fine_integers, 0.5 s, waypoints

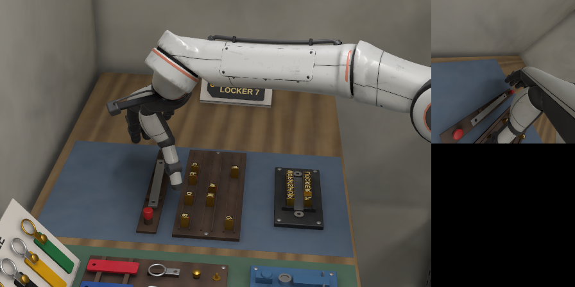R 771 -57 72, -9 -9 -99, 76 -65 -1, 136, tips 21 -29 167, 30 160 171, 6 161 172, -17 161 166, -39 156 140. Base. Camera 212 959 799, 34 -79 -51, -91 -41 3
77100,-5655,7244,28045,12976,-1820,13630,2127,-2940,16745,2994,15970,17071,553,16063,17158,-1749,16147,16590,-3945,15597,13984,0,0,0

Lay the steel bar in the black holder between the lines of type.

77598,-5430,6729,29721,7962,-3307,13630,2115,-2577,16940,2997,15794,17109,553,15817,17223,-1749,15954,16728,-3941,15597,13998,8,2,1
